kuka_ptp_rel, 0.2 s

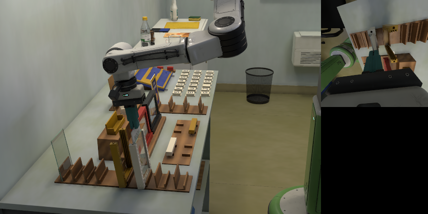R joints -103 75 104 99 -73 -88 88, 571 330 208, -15 0 -99, 99 4 -15, 2. Torso joints 557. Base. Camera 187 1586 778, 21 -91 -37, -98 -22 -3

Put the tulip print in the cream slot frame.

PTP_REL {A1 0.30, A2 -1.18, A3 1.13, A4 -1.39, A5 1.17, A6 0.66, A7 0.42}
GRIP(3.4)
